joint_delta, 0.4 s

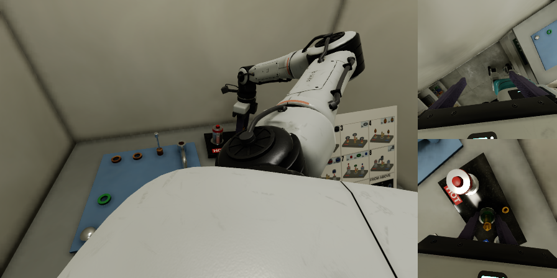R joints 63 124 -96 77 -68 67 -33, 66 -742 930, 0 0 -100, -33 -94 0, 47. L joints 165 31 -119 82 -31 115 -132, 316 198 1378, 0 0 -100, 0 -100 0, 128. Torso joints 406. Base. Head -79 37. Camera 86 -86 1390, 15 -79 -60, -98 -18 0

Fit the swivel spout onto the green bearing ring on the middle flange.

R508506511503490516503510 L500501500501500500500500 B500500500
